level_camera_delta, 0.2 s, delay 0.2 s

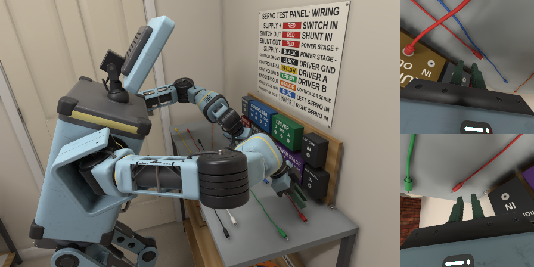R 279 538 626, 56 80 -18, 40 -7 91, 19. L 171 538 1025, 40 81 43, -80 8 59, 19. Base. Camera 594, -3 41 91, 100 7 0

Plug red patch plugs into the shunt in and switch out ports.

R504496496505551510500 L501497506490449507500 B500500500
